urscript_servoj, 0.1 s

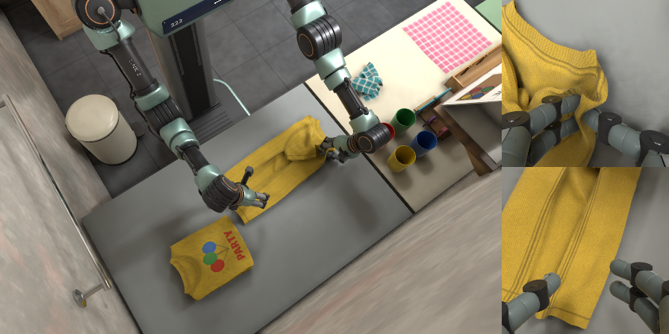R joints 32 -2 77 25 -107 -21, 576 -124 95, 0 43 -90, 87 45 21, 46, tips 0 -32 146, 12 31 147, -12 31 147. L joints 59 -1 14 12 -93 -159, 579 180 18, -34 -21 -92, 86 32 -39, 0, tips 0 6 142, 12 -10 145, -12 -11 145. Torso joints 722. Base. Camera 813 -303 1197, -27 19 -94, 56 83 1
servoj([0.5535, -0.0317, 1.3481, 0.4378, -1.8628, -0.3713]) # right
rq_move(161) # right
set_thumb([0.000, -0.032, 0.146]) # right
set_index([0.012, 0.031, 0.147]) # right
set_middle([-0.012, 0.031, 0.147]) # right
servoj([1.0341, -0.0157, 0.2506, 0.2046, -1.6300, -2.7769]) # left
rq_move(255) # left
set_thumb([0.000, 0.006, 0.142]) # left
set_index([0.012, -0.010, 0.145]) # left
set_middle([-0.012, -0.011, 0.145]) # left
set_torso([0.722])
set_base([0.000, 0.000, 0.0000])

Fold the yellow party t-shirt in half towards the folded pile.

servoj([0.5539, -0.0316, 1.3469, 0.4379, -1.8626, -0.3715]) # right
set_thumb([0.000, -0.033, 0.146]) # right
servoj([0.9960, -0.0179, 0.3223, 0.2028, -1.6626, -2.7680]) # left
set_thumb([0.000, -0.009, 0.133]) # left
set_index([0.012, 0.005, 0.138]) # left
set_middle([-0.012, 0.005, 0.138]) # left
